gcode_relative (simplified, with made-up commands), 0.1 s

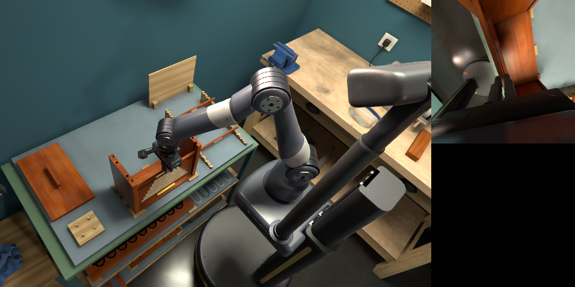R 375 338 206, 0 -1 -100, 100 1 0, 8. Base. Camera -63 687 1146, 36 -49 -79, -65 -74 17

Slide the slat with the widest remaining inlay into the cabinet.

G91 G1 X-0.1 Y-0.3 Z-2.9 A0.0 B0.0 C0.0 S0.0
